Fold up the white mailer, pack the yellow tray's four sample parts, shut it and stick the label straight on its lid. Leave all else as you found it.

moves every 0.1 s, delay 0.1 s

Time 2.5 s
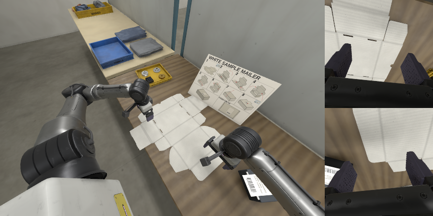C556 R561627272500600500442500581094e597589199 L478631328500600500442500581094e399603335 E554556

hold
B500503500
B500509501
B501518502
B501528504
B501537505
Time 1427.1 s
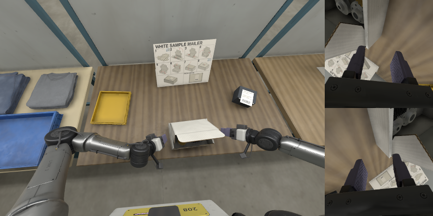C566 R588653281447577535416448486050e655566218 L499653271544577545415552494050e398618262 E496566

L500501500
hold
Re500500501 L500501500e500497498
Re500499502 Le500494497
R500501500e500498503 Le499493496
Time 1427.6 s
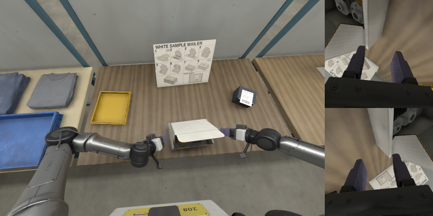C566 R585654282447577535416448486050e652567219 L496654272544577545415552494050e395618262 E496566

Re499498504 Le499493495
Re499497504 Le499492494
Re499496504 L500501500e500490494
Re499496505 Le500489494
Re498495505 Le500488493
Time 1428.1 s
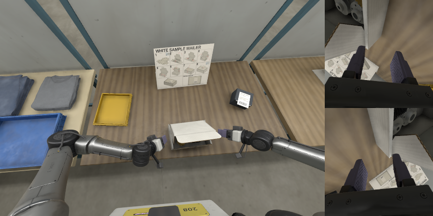C566 R591662283446577535416448485050e657572222 L502662272544577545415552494050e400621260 E496566

R500501500e498495505 Le500487493
Re497495505 Le501487493
Re497495505 Le501487493
Re497495504 Le501487493
Re497495504 Le502487494
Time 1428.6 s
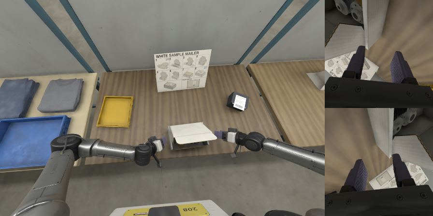C566 R588672283446577535416448485050e653579225 L499672272544577545415552494050e398624256 E496566

Re497494504 Le502487494
Re496494504 Le502487494
Re496494504 Le502486494
Re496494504 Le503486495
Re496494503 Le503486495
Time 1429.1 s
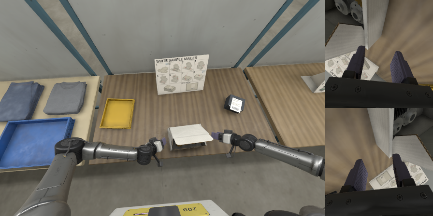C565 R588682286446577535416448485050e651586230 L499682276544577546415552494050e399626256 E496566

R500499500e496495502 L500499500e503488495
Re497496501 Le502491496
Re498497501 Le502493497
hold
Re499498500 Le501496499
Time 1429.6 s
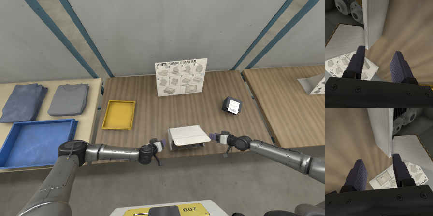C567 R591693277447577535416448486050e652595222 L502693267544577545415552494050e404633246 E496566

hold
hold
hold
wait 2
L499499500
R498499499 L497499499 B500498500
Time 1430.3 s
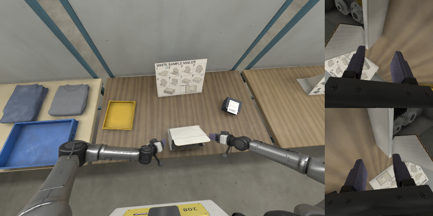C567 R591694277447577535416448486050e652597222 L502694267544577545415552494050e404633246 E496566

R495500499 L495500499 B500495500
R493500500 L494500499 B500493500
R491499500 L492500500 B500491500
R489499499 L489500499 B500489500
R488500498 L487500499 B500487500
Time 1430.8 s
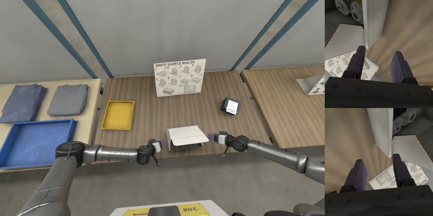C566 R584692283447577535416448486050e648597227 L495692273545577545415552495050e397630252 E496566

R487500499 L487500499 B500487501
R487500499 L487500499 B500486501
R486500499 L487500499e490493498 B501487500
R488500499 L488500499 B501488500
R489500500 L488499501 B499489500
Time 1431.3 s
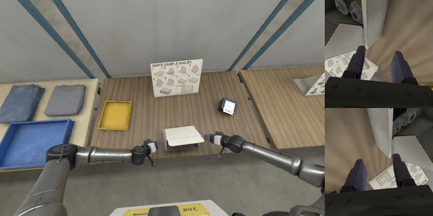C566 R580694283447577535416448486050e650604225 L492693273544577545415552494050e394628249 E496566

R490500498 L490500498 B499490500
R492500498 L493500498 B501492500
R495499502 L495499502 B501494500
R497500501 L496500502
hold
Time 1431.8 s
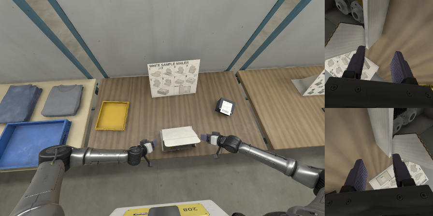C565 R572691281447577535416448486050e644604222 L483690271544577545415552494050e387624245 E496566

R499500500
L500499501
hold
hold
hold
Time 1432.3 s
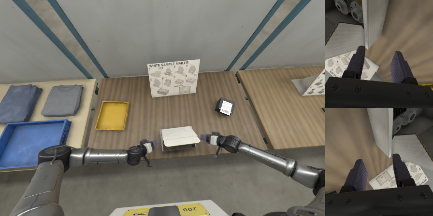C565 R571691281447577535416448486050e644604222 L482691270544577545415552494050e386624245 E496566

hold
R502497509487509498509 L501482492498500504500
R503494518475519496518 L503464484497500508500
R503491523471522495500 L503457482496500510500e505490518
R504492521470522495526 L504457480496500511500e511492522
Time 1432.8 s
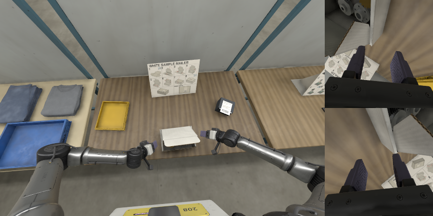C565 R572689287457588521414453519050e642606227 L483678265537583542410544492050e387621249 E496566

R503492520470522495500 L509458480496500511500e520497524
R501492520470522495528 L516461481495500511500e532503526
R497492518470522495500 L525467483495500510500e546509528
R492494516470522494500 L533473485496500510500e559513528
R484497512470521494500 L539478487496500510500e567514524
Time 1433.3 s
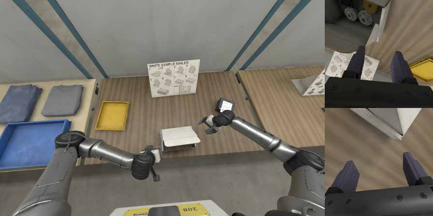C565 R571685297467593485431487571085e632614242 L493659256520591535404525490050e406624263 E496566

R477499509470521495500 L542483489496500510500e569512518
R469501506470522495500 L544490493496500509500e567507514
R463503504470522495500 L546496498497500507500e564492519
R461503504471522495500 L547501502497500507500e562476526
R460503505471522495500 L546503504497501507500e560467525
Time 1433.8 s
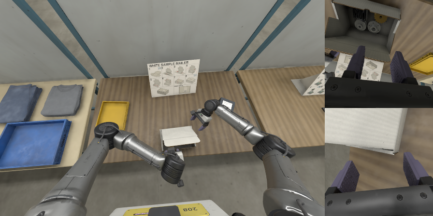C565 R554685300461577450466539586085e613624257 L518655253505596529401508489050e442622274 E496566

R461503505471522495500 L546504503497500506500e557467519
R463503504473520495500 L542504502497500506500e550478507
R476502502483512497500 L527502502
R492500500494504499500
hold
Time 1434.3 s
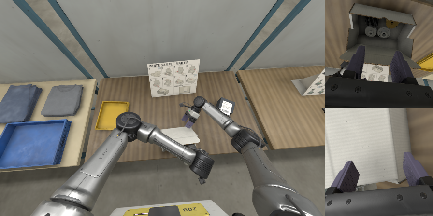C565 R540686302450558436492571570085e598630264 L535656254497597526401500489050e462613278 E496566

R500500500
R499502499
R494507493 L500502500
R489513485 L500505501
R487515483 L499509502
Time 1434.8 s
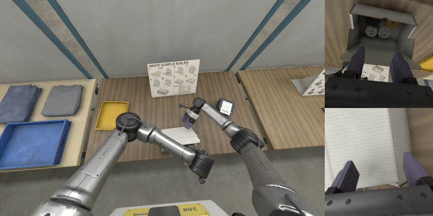C565 R537689299450558436492571570085e597631262 L534657254497597526401500489050e462613278 E496566

R488514485 L499513504
R490510489 L500516505
R492509491 L499517504501500500500
R495506494 L499516500504500501500
L500515497508500501500
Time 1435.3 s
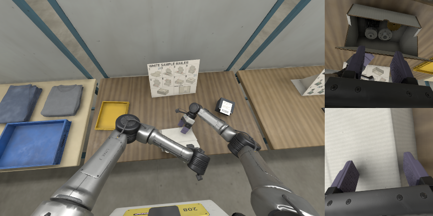C565 R533694294450558436492571570085e595634260 L534666256496596528401500489050e461616276 E496566

L501516493514500501500e515503494
L501520492519500502500e521505490
L501524493520500502500e522509486
L500525495519500502500e517516482
L500520501518500502500e510519481
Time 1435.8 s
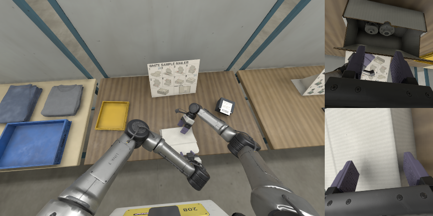C565 R533694294450559437492570571085e596634260 L535676251494583555401500489050e471621270 E496566

L499515505517500502500e505517483
L499513508513500501500e501513487
L499513509508500501500e498511491
L498514509e495509493
L499516507502500500500e494510492
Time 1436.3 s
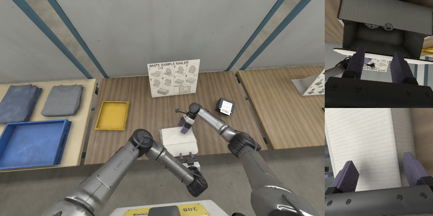C565 R533694294450559437492569572086e596634260 L535682252492572569401500489050e472628262 E496566

L499518506e492512490
L499519506e490515488
L499520507e489515487
L498519509499500500500e488514488
R500500498 L498513510494500499500e484510494
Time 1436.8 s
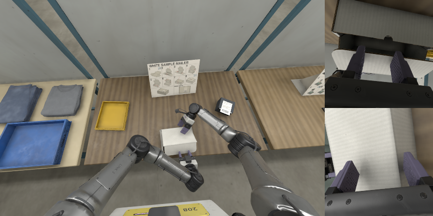C565 R533694294450559437492570571085e596634260 L535692255492571570401500489050e467636256 E496566

L498505511488500498500e483504502
L498503512487500499500
L498504513489500499500
L498505512491500499500
R500501498500500500500 L498505510492500499500
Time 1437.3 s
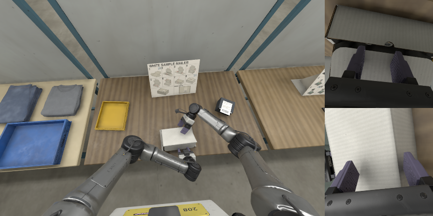C565 R533694294450559437492570571085e596634259 L534695260494584554401500489050e461636257 E496566

R500502496506500501500 L499505506494500499500
R501503494513500502500 L500505502
R501504494514500502500 L500506499
R501505494513500501500 L500505498
R501505495512500501500
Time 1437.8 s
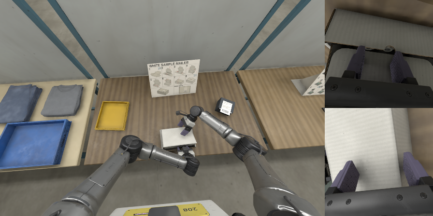C565 R533695292448569449491555583084e602634254 L534697260494587549401500489050e460637257 E496566

R501504495512500501500 L500499500
R501505495511500501500 L500494498
R501505495511500502500 L500489496
R501506495513500502500 L500484493e501496505
R501507495515500501500 L501480492
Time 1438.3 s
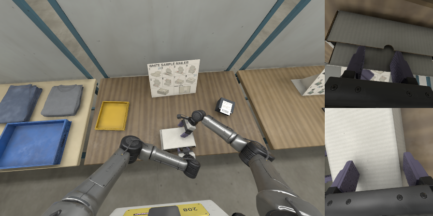C565 R533697291446577465489535593084e608635248 L534693258494587549401500489050e460637258 E496566

R501507495516500501500e513498486 L502479489
R501507495516500502500 L501481488
R501506496515500502500 L501488493
R500505498512500501500
R500504499507500501500 L500500499
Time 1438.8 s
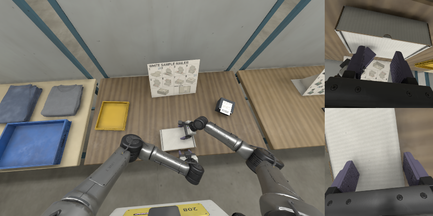C565 R533699289444582486489509599085e613634241 L535686254495587549401500489050e461636258 E496566

R500504499
hold
hold
R522484505506503497495 L487497503497511503492
R544467512512507493481 L473495507494521505484e469484526
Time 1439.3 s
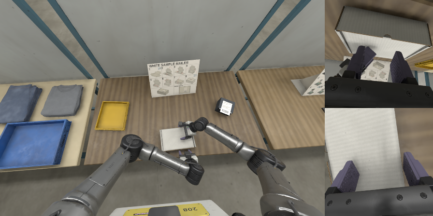C565 R536697289445583490490506599085e617632240 L532686254496587548400498495050e458635260 E496566

R557467520520512488500 L468494511493525506500e463478530
R558479523527517485470 L468495510492526506482e463476527
R557486522530519483500 L467495508492526506500e464474525
R558486522531519483477 L467495509492525506491e466472523
R560488524531519483500e506502460 L469496512492525506500e468470521
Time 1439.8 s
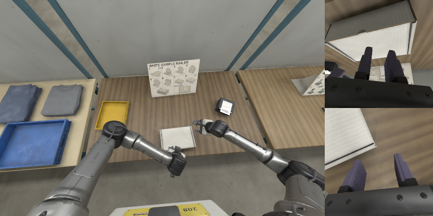C565 R567685301473586544514459590045e634619226 L515682259506593535410490542018e439621275 E496566

R561493525531520482488e488524448 L470498513492525506500e471468518
R562503523530520483500e465545440 L472501514493524506500
R565512521529519483493e445554442 L474503517493523506500
R561516516524517484500 L480504517494520505500
R551515512520514487500 L484504516495517504500
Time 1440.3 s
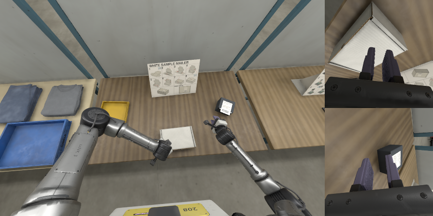C565 R600687313517553583519416550026e616639200 L501683267508598519438490578018e426606283 E496566

R545512512519513488500e436538489 L486505515495515504500
R535513509515511490500e435534500 L488504513496513503500
R521514506509507494500e449523506 L491503510498509502500
R513513505505504497500e461515510 L494502507498506502500
R511511505503503498500e462513513 L496502505498505502500
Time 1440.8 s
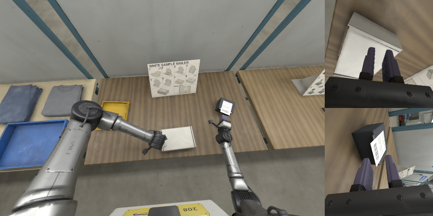C565 R616693318536529589512404527026e589653200 L495685273506599511456493590018e423599285 E496566

R510509507504503498500 L495501506498506501500
R510510506503502498500 L494501506498506501500
R510511505502502498500 L493502506499505502500
R508513503502502498500e436501549 L495502505499505502500
R502516504503502499500 L495502506498506501500
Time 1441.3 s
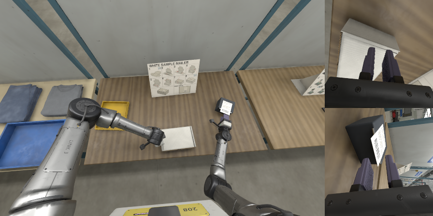C565 R621699321540523589509403521026e559658218 L492686276504600508466494594018e423595286 E496566

R503511504 L490503510497510502500e496494501
R505503502501502499500 L484506517495518504500e490497499
L484505517495518504500e489501497
L490502509497509502500
hold
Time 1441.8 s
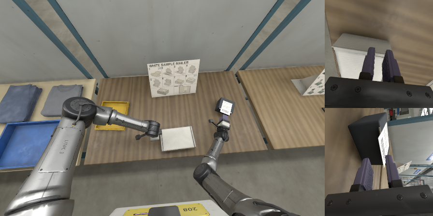C565 R622701322542521589509402519026e554656225 L486688283501600500489500599018e419594286 E496566

hold
R500500500
hold
R500500501500500500497
R504500509
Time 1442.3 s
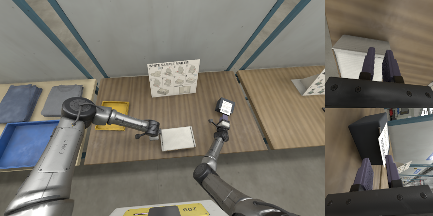C565 R622702322542521588509402519026e554656225 L486688283501600500489500599018e419594286 E496566

R508500517
R510499520
R509500518
R506501513
R504500509
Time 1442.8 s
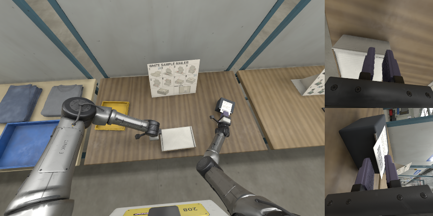C565 R626702331542520588509402519023e559654235 L486688283501600500489500599018e419594286 E496566

R502500504
hold
hold
R500500501500500500477
hold
R500500500
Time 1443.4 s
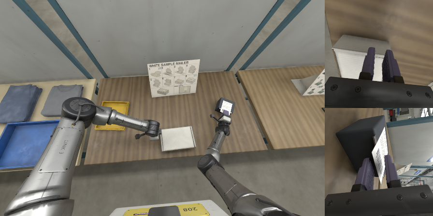C565 R627702332542521588508402519023e560654236 L486688283501600500489500599018e419594286 E496566

hold
hold
hold
hold
hold
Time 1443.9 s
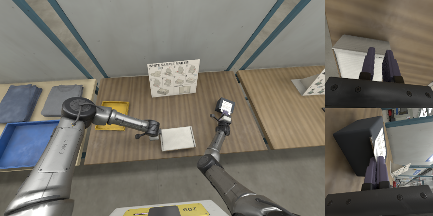C565 R627701332542519589508402517000e560654236 L486688283501600500489500599018e419594286 E496566

hold
hold
Re511503491
Re517504486
R500505500498500501500e517503487
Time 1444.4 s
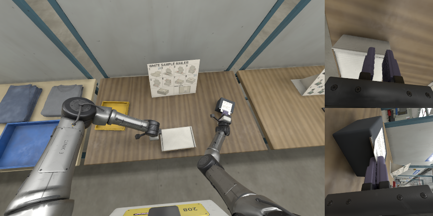C565 R627701332542519589508402517000e563655233 L486688283501600500489500599018e419594286 E496566

Re516502489
Re514501491
Re514500492 L500500500
hold
Re511500494
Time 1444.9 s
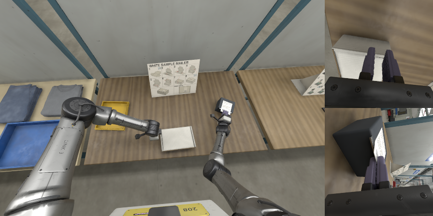C565 R627701332542519589508402517000e568655229 L486688283501600500489500599018e419594286 E496566

hold
Re512500495
hold
Re511499496
hold
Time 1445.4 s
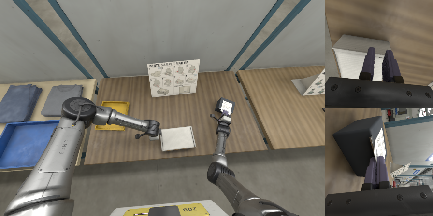C565 R627700332542519589508402517000e573655226 L486688283501600500489500599018e419594286 E496566

Re510499497
hold
R500505499e509499496
R499504496e506500493
R496500491e498502488
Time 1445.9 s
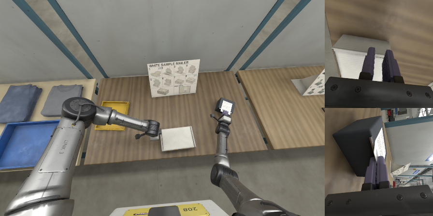C565 R627700332542519589508402517000e576655224 L486688283501600500489500599018e419594286 E496566

R489485478
R481469466499499501500
R471468466500496500500
R461475470500493500500
R452485471500490500500
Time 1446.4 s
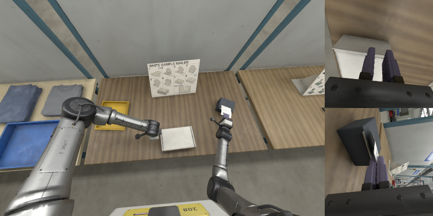C565 R617689319538521590508402519000e566658203 L486688283501600500489500599018e419594286 E496566

R447493472500489500500
R446496472501489499500
R445496473501488500500
R445497472500488500500
R446497472500489500500
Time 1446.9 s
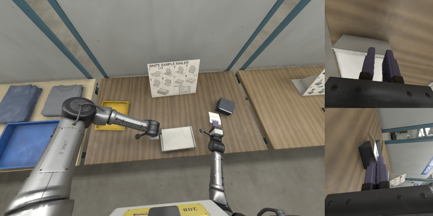C565 R588685303520521596504402521000e561654180 L486688283501600500489500599018e419594286 E496566

R445498472501490500500
R445500472501490500500
R446501472500491500500
R446501472500492500500 L503500500
R445502472501492500500 L518501503
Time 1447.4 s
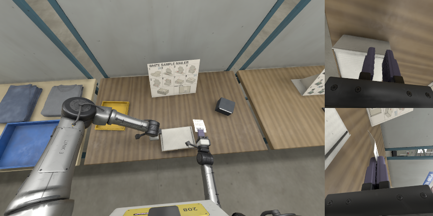C565 R559685288503521598501402521000e555647164 L486688283501600500489500599018e420594286 E496566

R446502471501492500500 L535502506
R449502471500492500500 L544502507
R451503473500492500500 L544501507e541506503
R468509483500495500500 L543501507
R489516494 L543501507
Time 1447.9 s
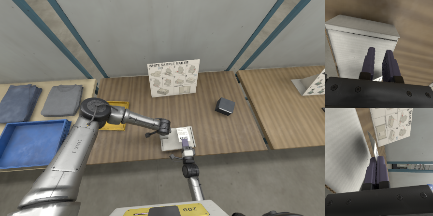C565 R531686272490521597498402521000e550641156 L505689286500600500489500599018e439598287 E496566

R500519499 L544502507500500500500
R502518498 L543503507
R501515496 L535513505
R501513495 L525523502e530516488
R500508497 L513523500
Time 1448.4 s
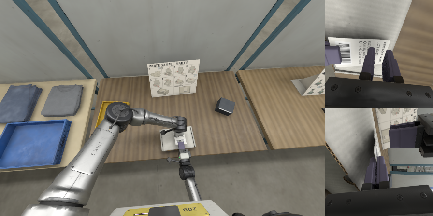C565 R531695271489521597498402520000e552643158 L527693289500600500489500599018e458606283 E496566

L504519500
L499515501
L499511500e500511494
L500506500e499508496
hold
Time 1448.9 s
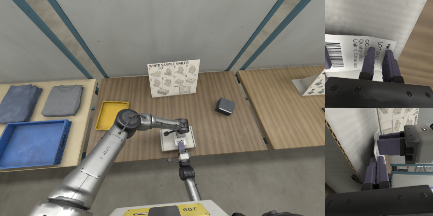C565 R531697271489521597498402521000e552643158 L529700289500600500489500599018e461610280 E496566

hold
R500499499500500500512
R500498499
R500498498
R501498495
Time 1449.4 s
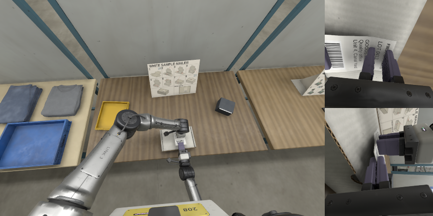C565 R531696271489521597498402521002e552643158 L529700289500600500489500599018e461610280 E496566

R502498488
R503497482
R503495476e503487482 L500505499
R503493471e503484478
R504487468e505480474 L500500498
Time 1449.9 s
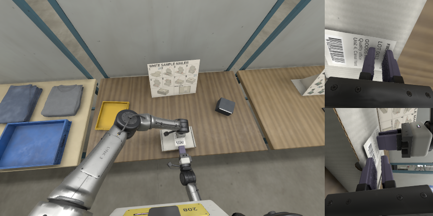C565 R532694262489521597498402521012e554637150 L529700289500600500489500599017e461610280 E496566

R506484469500500500504e507478474 L500496495
R513488483e511486484 L501492486
R520495499501500500509e516497496 L502492477
R524498507e518502502 L504498472
R525499507500500500505e518502503 L504505472
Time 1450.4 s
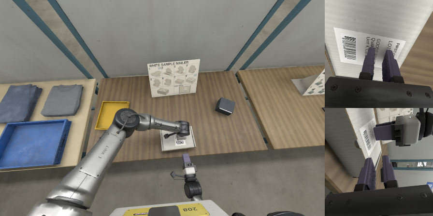C565 R539689253489520597498402520021e560632143 L530698282500600500489500599018e460609281 E496566

R525499506 L502510480
R524498506500500500504 L500511492e500513492
R524498507 L500508499e499511494
R523499506
R515500503
